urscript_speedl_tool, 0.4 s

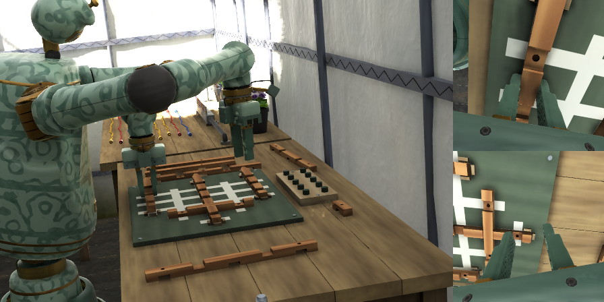R 3 360 1520, 1 100 0, 48 -1 -88, 37. L -257 492 1744, 0 100 0, 99 0 15, 21. Base. Camera 515, -2 23 97, 99 10 0

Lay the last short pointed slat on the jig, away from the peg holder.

speedl(in_tool([0.000, 0.000, 0.000, 0.00, 0.00, 0.00]), a=5) # right
rq_move(170) # right
speedl(in_tool([0.000, 0.002, 0.026, -0.01, 0.00, 0.00]), a=5) # left
rq_move(255) # left
set_base([0.000, 0.000, 0.000])
